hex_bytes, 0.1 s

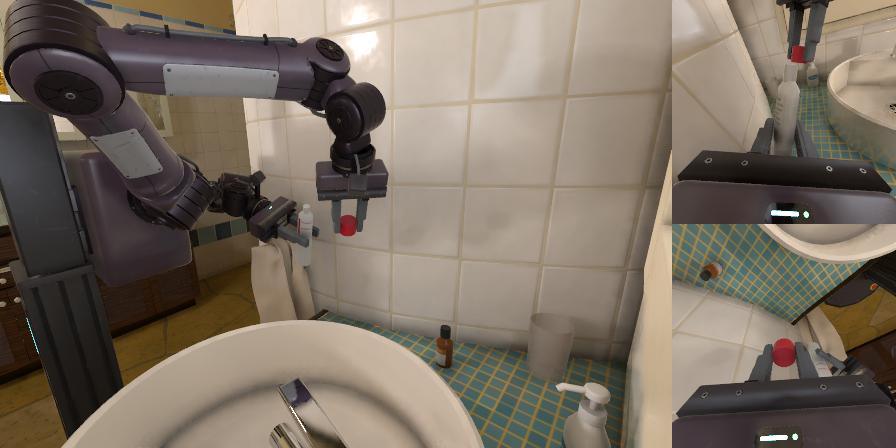R 15 162 571, -6 90 42, -99 -1 -12, 30. L -68 214 676, 84 34 -43, -53 32 -78, 29. Camera 451, -1 27 96, 100 4 0

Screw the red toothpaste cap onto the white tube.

78F8867CD7D37D472DC98800800800800800800FFF
